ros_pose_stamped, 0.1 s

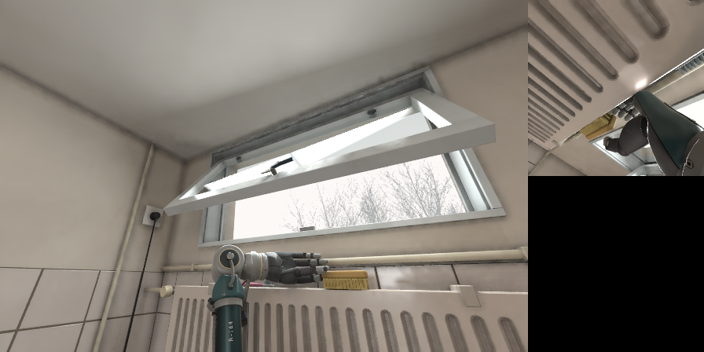R 261 -596 1762, -98 -17 6, 17 -98 -9, 46, tips 15 17 125, 21 77 125, 4 78 125, -12 78 122, -27 80 109. Camera 91 -65 1746, 48 -76 44, -85 -53 0
pose: {position: {x: 0.2608, y: -0.5957, z: 1.7624}, orientation: {x: 0.678, y: 0.091, z: -0.729, w: 0.031}}
gripper: {position: 0.0460}
thumb: {thumb_x: 0.0153, thumb_y: 0.0165, thumb_z: 0.1246}
index: {index_x: 0.0213, index_y: 0.0772, index_z: 0.1250}
middle: {middle_x: 0.0044, middle_y: 0.0779, middle_z: 0.1251}
ring: {ring_x: -0.0125, ring_y: 0.0777, ring_z: 0.1218}
little: {little_x: -0.0272, little_y: 0.0796, little_z: 0.1091}

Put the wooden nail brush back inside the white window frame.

pose: {position: {x: 0.2520, y: -0.5960, z: 1.7548}, orientation: {x: 0.699, y: 0.099, z: -0.708, w: 0.024}}
gripper: {position: 0.0461}
index: {index_x: 0.0214, index_y: 0.0770, index_z: 0.1250}
middle: {middle_x: 0.0037, middle_y: 0.0781, middle_z: 0.1252}
ring: {ring_x: -0.0125, ring_y: 0.0783, ring_z: 0.1214}
little: {little_x: -0.0270, little_y: 0.0798, little_z: 0.1088}
